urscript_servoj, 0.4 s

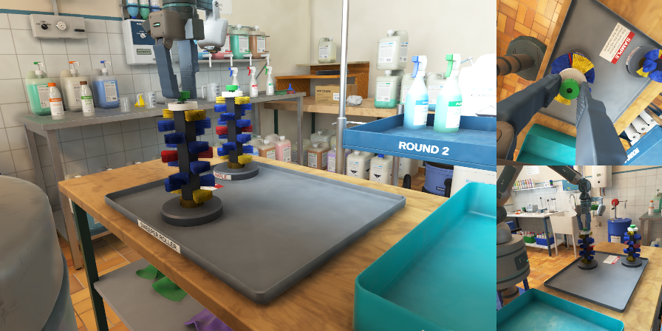R joints -10 32 97 0 50 111, 591 98 263, 0 1 -100, 98 -21 0, 31. Torso joints 275. Camera 15 -298 303, 87 41 -28, 41 -91 -4
servoj([-0.1715, 0.5659, 1.7003, 0.0078, 0.8663, 1.9443])
rq_move(167)
set_torso([0.275])

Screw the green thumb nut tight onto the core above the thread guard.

servoj([-0.1579, 0.5499, 1.7304, 0.0024, 0.8490, 2.7095])
rq_move(180)
